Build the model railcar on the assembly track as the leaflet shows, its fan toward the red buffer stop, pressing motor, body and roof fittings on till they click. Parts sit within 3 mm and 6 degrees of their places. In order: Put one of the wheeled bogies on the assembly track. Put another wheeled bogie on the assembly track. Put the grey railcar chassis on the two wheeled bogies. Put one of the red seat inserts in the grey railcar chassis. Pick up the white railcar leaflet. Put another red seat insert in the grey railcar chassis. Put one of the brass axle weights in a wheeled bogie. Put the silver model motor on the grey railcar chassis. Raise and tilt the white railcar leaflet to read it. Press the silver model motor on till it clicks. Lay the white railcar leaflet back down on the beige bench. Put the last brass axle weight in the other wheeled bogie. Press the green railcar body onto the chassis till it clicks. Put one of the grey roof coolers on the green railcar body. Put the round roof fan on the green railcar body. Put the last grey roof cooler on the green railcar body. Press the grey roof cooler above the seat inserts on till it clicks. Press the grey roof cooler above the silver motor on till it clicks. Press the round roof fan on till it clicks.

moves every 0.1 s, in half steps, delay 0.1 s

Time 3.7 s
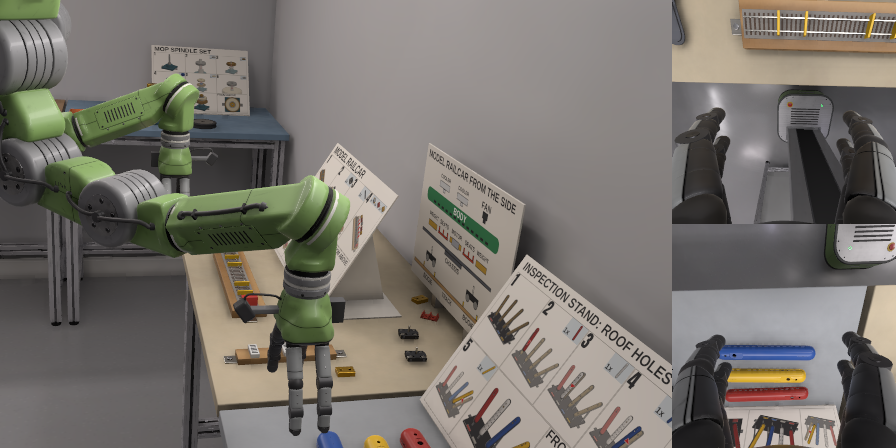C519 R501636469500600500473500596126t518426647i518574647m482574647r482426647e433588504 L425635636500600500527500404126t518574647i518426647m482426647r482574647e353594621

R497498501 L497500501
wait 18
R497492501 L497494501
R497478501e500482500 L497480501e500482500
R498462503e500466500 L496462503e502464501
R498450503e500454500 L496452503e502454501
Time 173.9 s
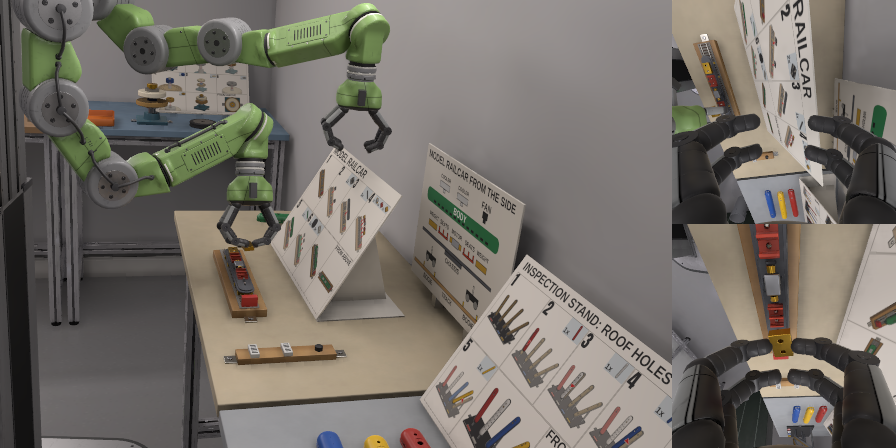C519 R465642611507594468598500521018t518481632i518515631m482511630r482489630e398606594 L515591634501600500600499506047t518531631i518468631m482469631r482531631e445544657

B489518475
hold
hold
hold
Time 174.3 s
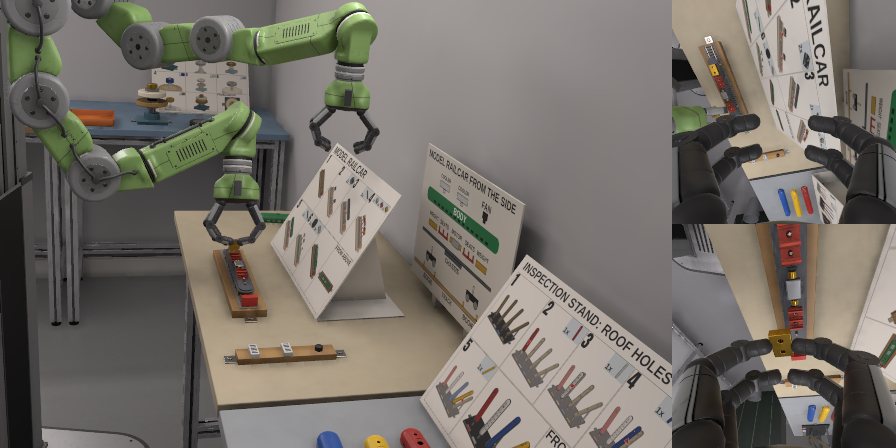C519 R463643610505595468599500516018t518481632i518515631m482511630r482489630e394606597 L514592630500600500600500501047t518531631i518468631m482469631r482531631e443544657

hold
hold
hold
hold
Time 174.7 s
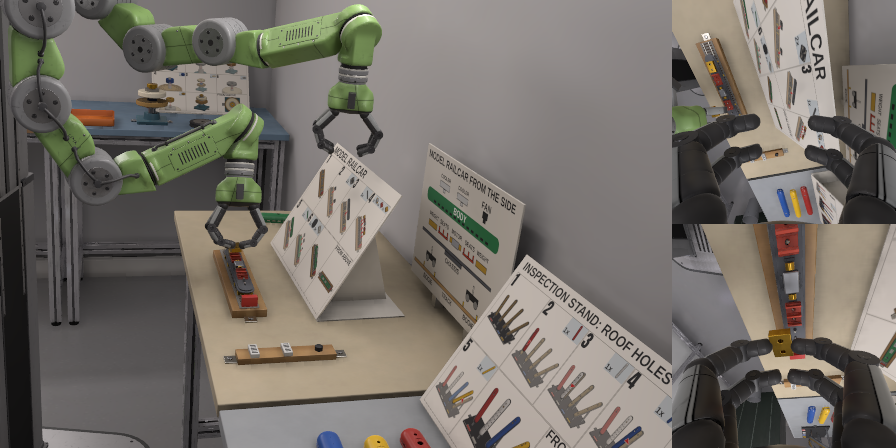C519 R463643609505595468599500516018t518481632i518515631m482511630r482489630e393606597 L514592630500600500600500501047t518531631i518468631m482469631r482531631e443544658

hold
hold
hold
R502504490500502500500 L496498517
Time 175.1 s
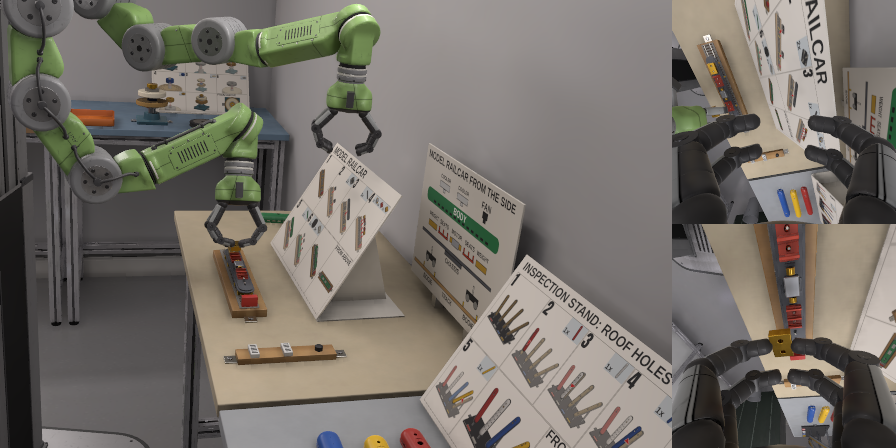C519 R463643610505595468599500516018t518481632i518515631m482511630r482489630e393606597 L514592630500600500600500501047t518531631i518468631m482469631r482531631e443544658

R507508481500504500500 L490496541
R515516473500508498500 L489498569
R521522466500510498500 L491498588
R521528462500510500500 L492500603
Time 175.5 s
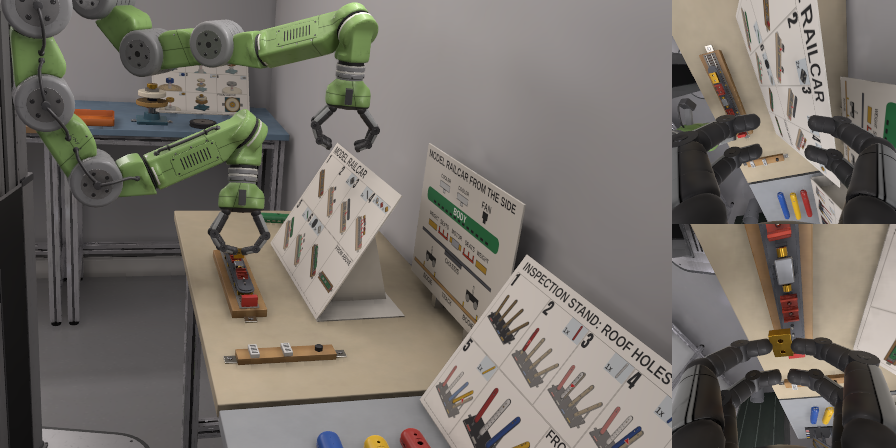C519 R466646604504595468599500511018t518481632i518515631m482511630r482489630e395607596 L513592642501600500600499501047t518531631i518468631m482469631r482531631e441547665

R521530466500508500500 L492500611
R511528480500506498500 L491500615
R502520492 L489500615
R496510499 L489500615
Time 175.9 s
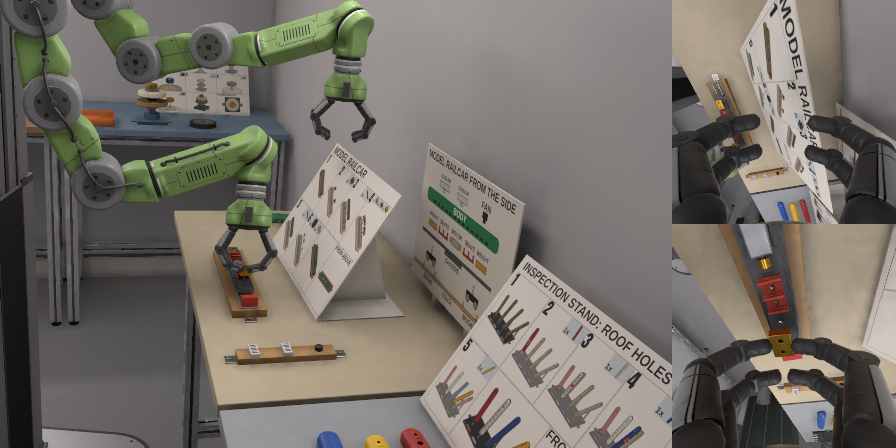C519 R469653599502595468600500506018t518481632i518515631m482511630r482489630e396608595 L512592666500600499600500501047t518531631i518468631m482469631r482531631e437549676

L489500615502498500500
L489504615502488500500
L487508612501474502500
L486514608500458502500
